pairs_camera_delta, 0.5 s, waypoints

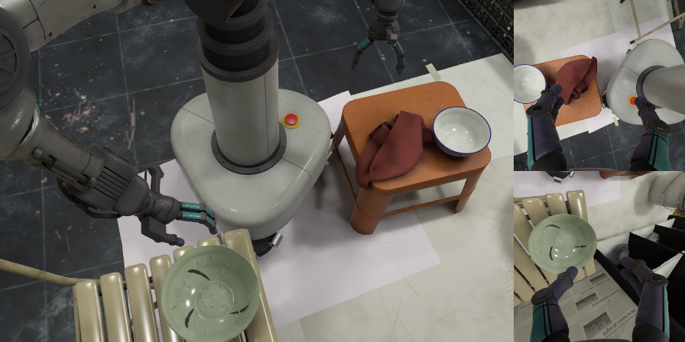R -88 88 679, 55 47 69, 82 -45 -35, 47, tips 0 -29 96, 8 28 97, -8 28 97. L 237 -206 949, -2 79 62, -100 -6 5, 78, tips 0 45 96, 8 -44 97, -8 -44 97. Camera 1278, -5 -47 -88

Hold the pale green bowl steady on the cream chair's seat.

R: position x=-59 y=-1 z=+6 rotation rx=+4.8 ry=+25.5 rz=+13.1 grip=-1 thumb thumb_x=+0 thumb_y=+0 thumb_z=-1 index index_x=+0 index_y=+0 index_z=+0 middle middle_x=+0 middle_y=+0 middle_z=+0 | L: position x=+11 y=+23 z=+29 rotation rx=-5.7 ry=-9.4 rz=-31.9 grip=+1 thumb thumb_x=+0 thumb_y=+0 thumb_z=+1 index index_x=+0 index_y=+0 index_z=+0 middle middle_x=+0 middle_y=+0 middle_z=+0
